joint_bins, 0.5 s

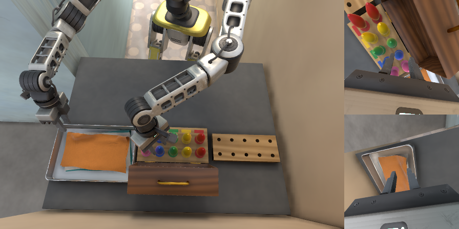R joints 69 20 -50 49 -126 80 -91, 660 -216 889, 31 10 -95, -89 -31 -32, 28. L joints 90 10 -95 48 -104 89 -75, 617 149 925, 15 27 -95, 91 -40 3, 38. Torso joints 393. Base. Camera 730 227 1561, -35 -11 -93, -35 94 2

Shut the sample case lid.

128 128 128 128 128 128 128 66 141 156 138 163 123 120 190 82 128 128 128 128
